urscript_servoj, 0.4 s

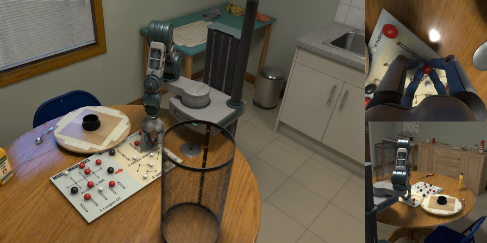R joints 80 -108 28 136 0 16 -54, 324 -41 44, 0 0 -100, 14 99 0, 19, tips 0 -18 156, 19 0 156, 0 20 157, -20 0 157. Torso joints 595. Base. Camera 1195 873 1135, -61 -51 -60, -67 74 5
servoj([1.4035, -1.8865, 0.4862, 2.3808, 0.0026, 0.2767, -0.9472])
rq_move(225)
set_thumb([0.000, -0.018, 0.156])
set_index([0.019, 0.000, 0.156])
set_middle([0.000, 0.020, 0.157])
set_ring([-0.020, 0.000, 0.157])
set_torso([0.595])
set_base([0.000, 0.000, 0.0000])

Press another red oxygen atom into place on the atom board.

servoj([1.3912, -1.8749, 0.5776, 2.3632, 0.0024, 0.2038, -0.9461])
rq_move(248)
set_thumb([0.000, 0.019, 0.128])
set_index([-0.031, 0.000, 0.107])
set_middle([0.000, -0.031, 0.108])
set_ring([0.032, 0.000, 0.107])
